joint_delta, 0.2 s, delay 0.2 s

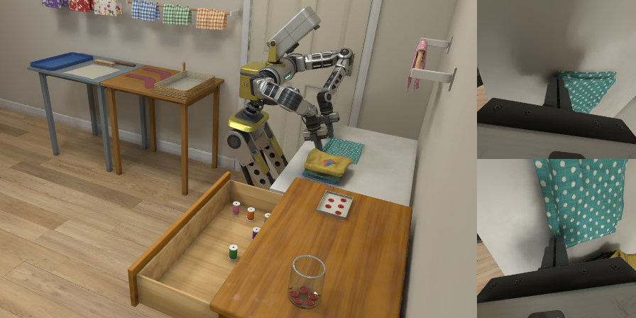R joints 101 46 -127 133 -128 60 8, 366 -153 780, 34 9 -94, 94 0 35, 2. L joints 106 22 -129 126 -122 57 25, 368 67 781, 34 -9 -94, 94 0 34, 2. Torso joints 323. Base. Camera 714 -1946 1644, -35 81 -46, 90 42 5

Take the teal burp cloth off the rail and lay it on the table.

R502502503516505513511530 L504502504518497508509530
